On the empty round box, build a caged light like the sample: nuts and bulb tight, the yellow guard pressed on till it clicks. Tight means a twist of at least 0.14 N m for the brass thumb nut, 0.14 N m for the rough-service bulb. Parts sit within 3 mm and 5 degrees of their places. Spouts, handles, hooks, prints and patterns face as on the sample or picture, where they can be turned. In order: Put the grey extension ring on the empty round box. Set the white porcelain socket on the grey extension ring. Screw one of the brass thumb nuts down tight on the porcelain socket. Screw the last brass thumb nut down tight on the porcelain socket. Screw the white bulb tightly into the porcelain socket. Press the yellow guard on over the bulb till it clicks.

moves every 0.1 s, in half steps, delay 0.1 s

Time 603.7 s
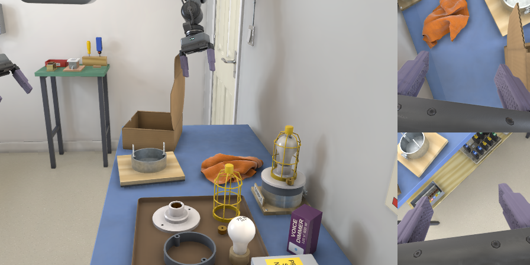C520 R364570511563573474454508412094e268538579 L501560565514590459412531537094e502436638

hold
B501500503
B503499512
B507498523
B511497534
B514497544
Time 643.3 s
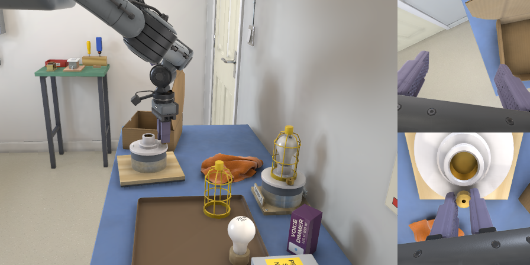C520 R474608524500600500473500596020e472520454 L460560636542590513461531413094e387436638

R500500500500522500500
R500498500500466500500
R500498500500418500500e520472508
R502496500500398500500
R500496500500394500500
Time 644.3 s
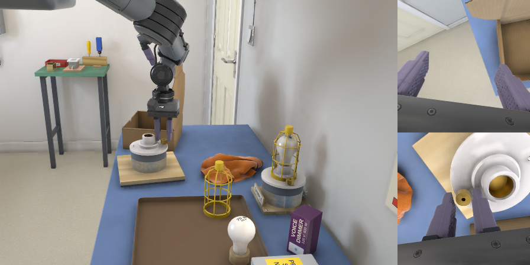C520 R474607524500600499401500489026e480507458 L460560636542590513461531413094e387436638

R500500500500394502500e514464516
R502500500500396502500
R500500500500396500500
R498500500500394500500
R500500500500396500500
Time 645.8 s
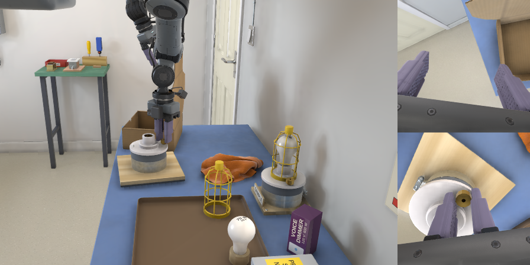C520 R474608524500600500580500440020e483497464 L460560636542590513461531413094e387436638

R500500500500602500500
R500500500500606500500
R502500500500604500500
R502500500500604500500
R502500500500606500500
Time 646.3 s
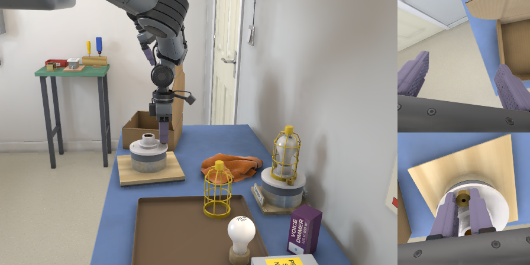C520 R474608524500600499494499400020e479507459 L460560636542590513461531413094e387436638

R502500500500604500500
R502500500500604500500
R502500500500604500500
R502500498500604498500
R502500498500604498500e495510495
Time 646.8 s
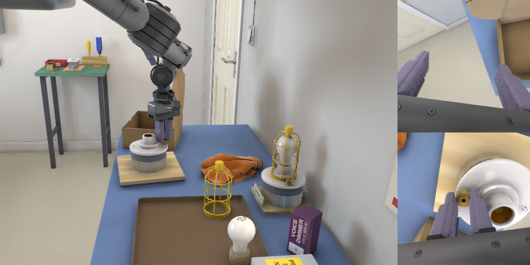C520 R474608524500600500412500452020e475516455 L460560636542590513461531413094e387436638

R502500498500606500500e500500498
R502500498500606500500e500500500
R502500498500604498500e500498500
R500500498500604500500e500498502
R500500498500604500500e502498502
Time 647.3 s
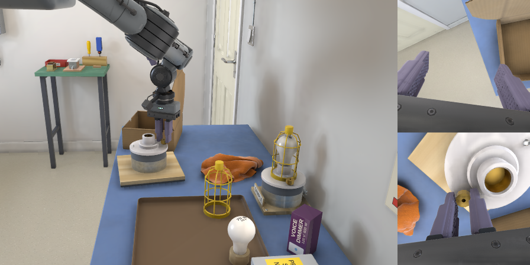C520 R474608524500600500413500549020e475516455 L460560636542590513461531413094e387436639

R500500498498604500500
R500498498500604500500
R500498498500598500510
R500498498500566500507
R500498498500530500500
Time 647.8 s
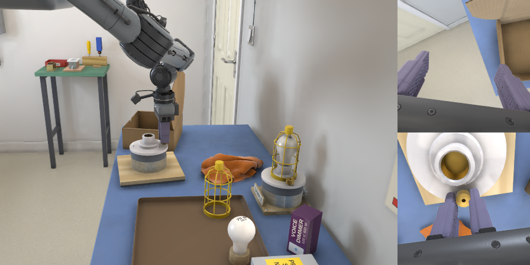C520 R474608524500600500482500598020e471521453 L460560636542590513461531413094e387436638

R500498498500510500500
hold
hold
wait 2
R500500502500454500500e514482507
R500498502500408500500
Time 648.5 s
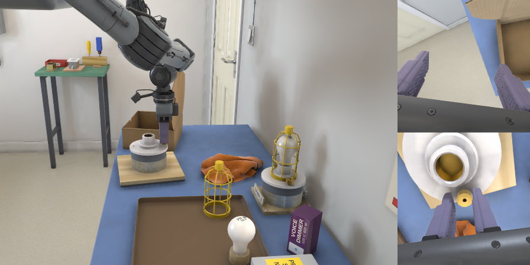C520 R474608524500600500482500598027e472520454 L460560636542590513461531413094e387436638

R500496502500394500500e532450516
R498498498498392500500
R502496500500392500500
R498498500500392502500e519466512
R500498500500392500500
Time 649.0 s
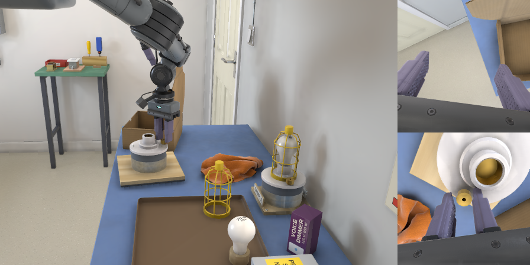C520 R474607524500600500407500536027e479509457 L460560636542590513461531413094e387436639

R500496500500394500500
R500498500498394500500
R500500500500392500500
R500500502500392502500
R500500500500394500500
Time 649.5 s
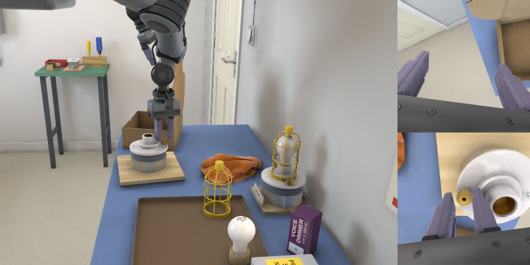C520 R474607524500600500422500438027e482500462 L460560636542590513461531413094e387436638

R500502500500394500500
R500504498500392500500e503478516
R500502500500392500500e502490508
R500502500500394500500e500502498
R500502500500394500500e498510498
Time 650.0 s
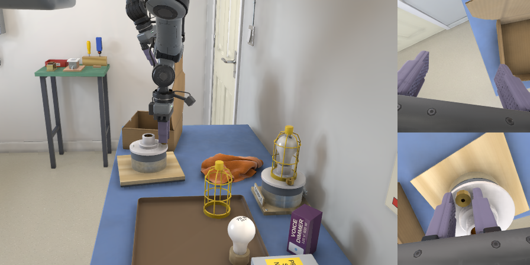C520 R474608524500600500513500401027e483495465 L460560636542590513461531413094e387436638

R500502500500398500484e498504500
R500502500500432500500
R500502500500478500500
R500500500500536500500
R500500500500584500500
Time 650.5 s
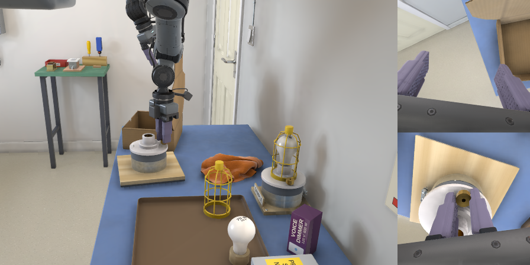C520 R474608524500600500564500423021e482497464 L460560636542590513461531413094e387436639

R502500500500604500500
R502500500500608500500
R502500500500608500500
R502500500500608500500
R502500500500608500500
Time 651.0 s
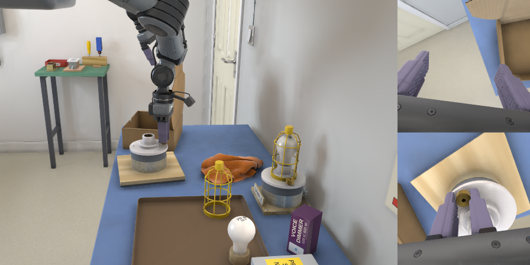C520 R474608524500600500470500404021e479507458 L460560636542590513461531413094e387436639

R502500500500606500500
R502500498500606500500
R502500498500608500500e485526489
R502500498500608500500
R502500498500606500500e493514495
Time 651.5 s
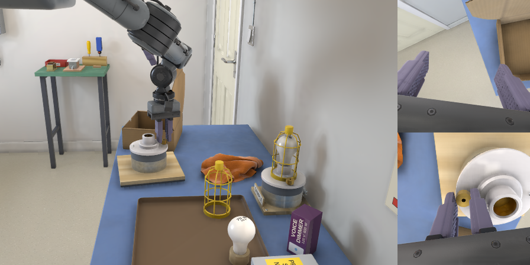C520 R474608524500600500403500477021e475516455 L460560636542590513461531413094e387436639

R502500498500606500500e502500502
R500500498500606500500e500500500
R500500498500608500500e500500502
R500500498500608500500
R500500498500606500500
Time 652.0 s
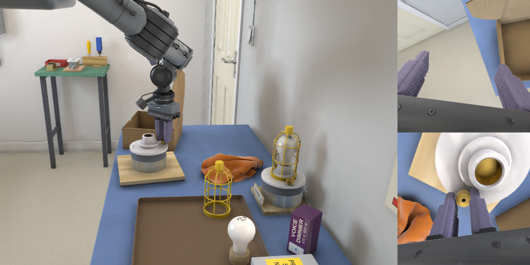C520 R474608524500600500430500572021e474518454 L460560636542590513461531413094e387436638

R500500498498600500510e483520497
R500500498498568500506
R500500498500524500500
R500498500500464500500
R498496502500414500500e521472510
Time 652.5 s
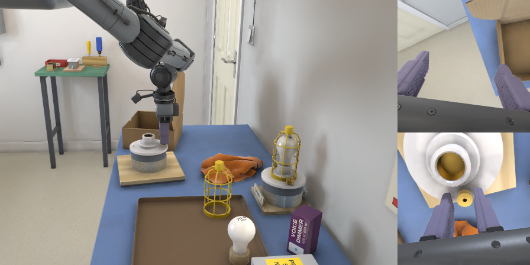C520 R474608524500600500479500598030e472520454 L460560636542590513461531413094e387436639

R500496502500396500500e532452516
R500498500500394500500
R500496500500392500500
R498498500500392500500e519464514
R500498500500392500500
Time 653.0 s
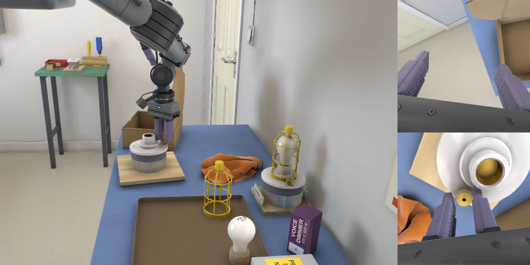C520 R474607524500600500407500536027e479509457 L460560636542590513461531413094e387436639

R500496500498392500500
R500498500498394500500
R500500500500394502500
R500500500500392502500
R500500502500392500500
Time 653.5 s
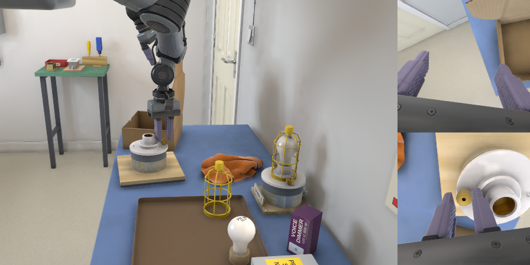C520 R474607524500600500422500438027e482500462 L460560636542590513461531413094e387436639

R500502500500394500500
R500502498500394500500e504478511
R500502500500392500500e501492506
R500504500500392500500e500502498
R500502500500394500500e499506496
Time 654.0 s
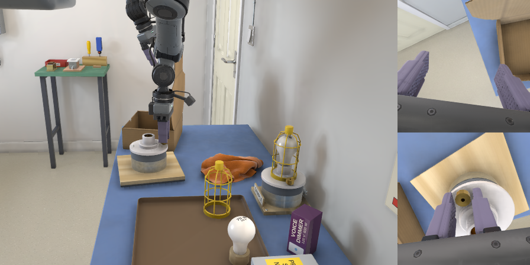C520 R474608524500600500513500401027e483496465 L460560636542590513461531413094e387436638

R500502500500400500484e500502498
R500502502500432500500
R500500500500468500500
R500500500
hold
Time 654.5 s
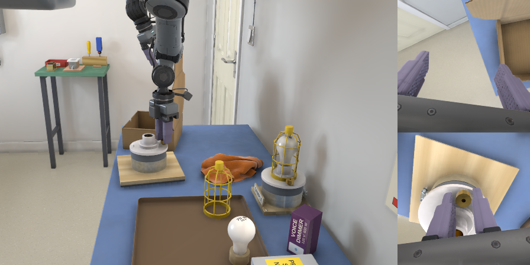C520 R474608524500600500569500428021e483495465 L460560636542590513461531413094e387436638

hold
hold
hold
R500500500500546500500
R500500500500592500500
R502500500500606500500
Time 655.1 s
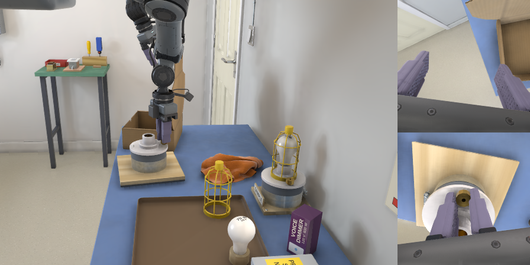C520 R474608524500600500541500409020e482499463 L460560636542590513461531413094e387436638

R502500500500606500500
R502500500500606500500
R502500500500608500500
R502500500500608500500
R502500500500606500500
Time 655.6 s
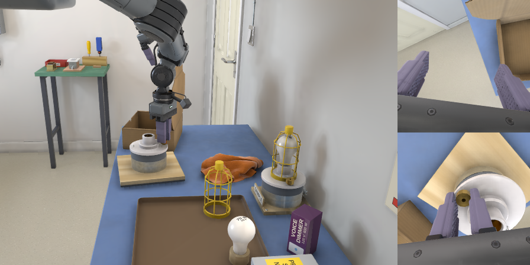C520 R474608524500600499443499418020e478509458 L460560636542590513461531413094e387436638

R502500500500606500500
R502500498500608500500
R502500498500608498500e486524491
R502500498500608498500e495508497
R502500498500606500500e502498500
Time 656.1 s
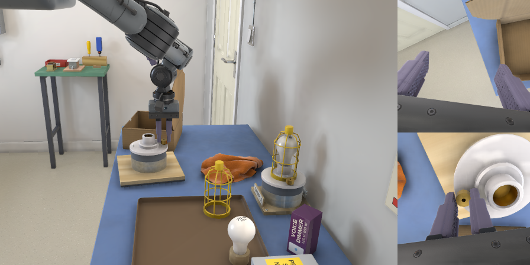C520 R474608524500600500400500508020e475516455 L460560636542590513461531413094e387436638

R500500498500606498500e500502498
R500500498500608498500e500500500
R500500498500608500500
R500500498500606500500
R500500498500600500510e485522495
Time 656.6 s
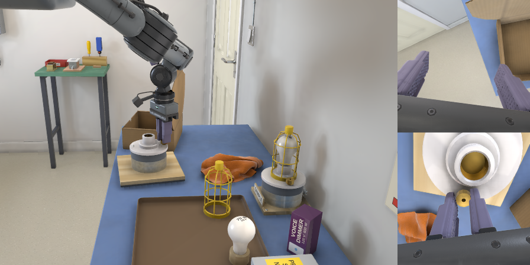C520 R474608524500600500455500589020e473519454 L460560636542590513461531413094e387436638

R500500498500566500506
hold
R500498498500464500500
R500496500500416500500e520472508
R500496502500396500500e532452516
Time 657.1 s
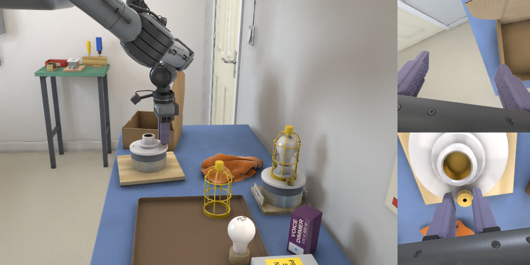C520 R474608524500600500454500589026e473518454 L460560636542590513461531413094e387436638

R498498502500392500500
R500498500498392500500
R498498500498392502500e518462517
R500496500500394502500
R500496500500394500500
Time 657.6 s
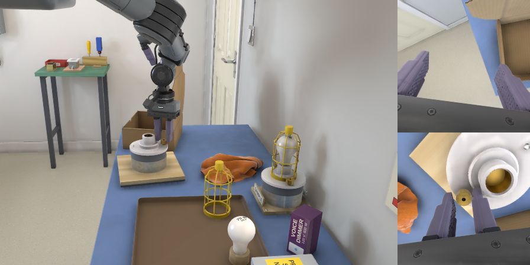C520 R474607524500600500400500506026e480507458 L460560636542590513461531413094e387436639

R498498500500392500500
R500500500500392500500
R502500500500394500500
R500500502500394500500
R500502500500392500500
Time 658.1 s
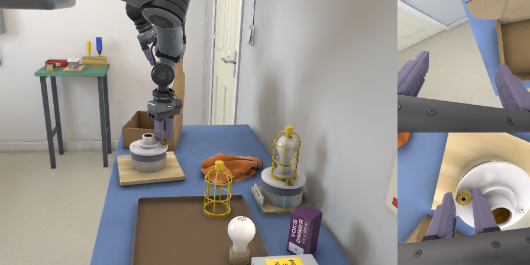C520 R474607524500600500444500417026e482498463 L460560636542590513461531413094e387436639

R500504500500392502500e503480516
R500502500500394502500e501492506
R500502500500394500500e500502498
R500502500500392500500e499506496
R500502500500400500485e500502498
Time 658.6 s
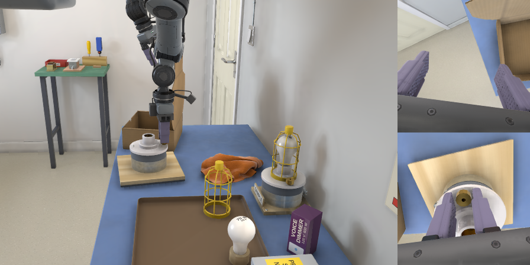C520 R474608524500600500543500410026e483496465 L460560636542590513461531413094e387436638

R500502500500434500500
R500500500500476500500
R500500500500534500500
R500500500500584500500
R500500500500604500500
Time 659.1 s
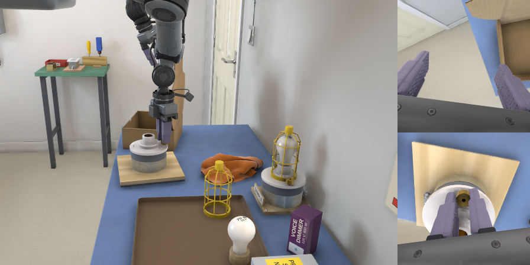C520 R474608524500600500541500409020e482499463 L460560636542590513461531413094e387436638

R500500500500608500500
R500500500500608500500
R500500500500608500500
R500500500500608500500
R500500500500606500500
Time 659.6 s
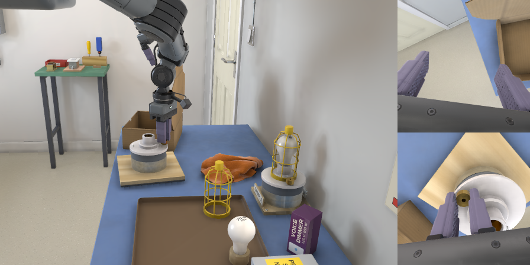C520 R474608524500600500442500418019e478509457 L460560636542590513461531413094e387436638

R500500500500606500500
R500500500500608500500
R500500500500608500500e486524491
R500500498500606500500e495508497
R500500498500606500500e500500500
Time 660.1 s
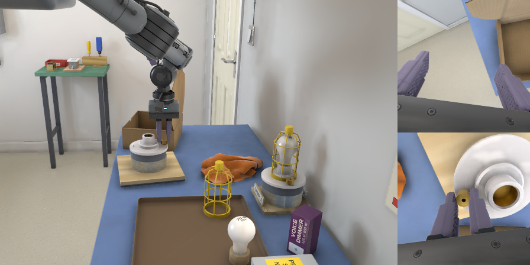C520 R474608524500600500400500507019e475516455 L460560636542590513461531413094e387436638

R500500498500608500500e498502500
R500500498500608500500e500500500
R500500500500608500500
R500500500500606500500e487520495
R500500500500600500510
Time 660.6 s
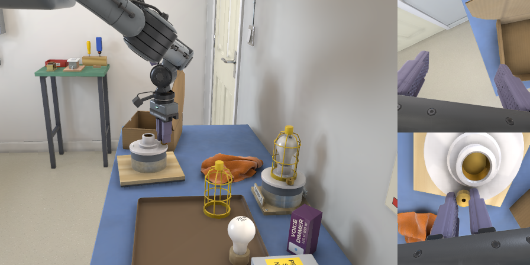C520 R474608524500600500455500589019e473519454 L460560636542590513461531413094e387436639

R500500498500568500507
R500500498500532500500
hold
R500498500500502500500
hold
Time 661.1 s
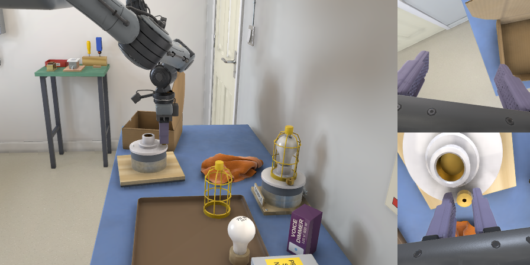C520 R474608524500600500486500599026e471521453 L460560636542590513461531413094e387436639

R500500500
hold
R500500500
hold
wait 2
R500500500500454500500
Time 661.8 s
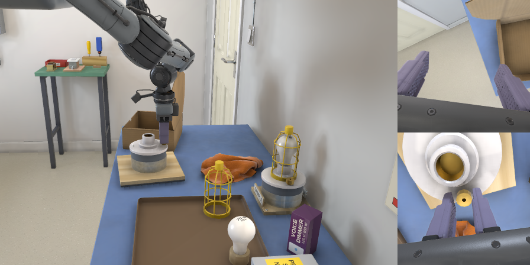C520 R474608524500600500486500599026e471521453 L460560636542590513461531413094e387436639

R500498500500408500500e524468509
R500496500500394500500e534450515
R500496500500394500500
R500496500500392500500
R500498500500392500500e519464514
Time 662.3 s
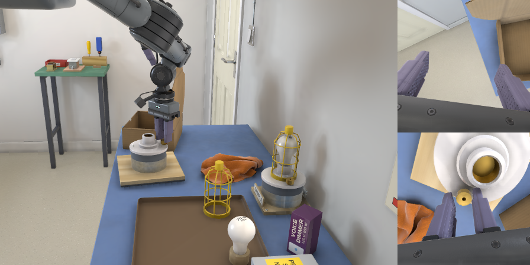C520 R474607524500600500411500545026e478511456 L460560636542590513461531413094e387436639

R500498500500394500500
R500498500500394500500
R500498500500394500500
R500498500500392500500
R500500500498392500500
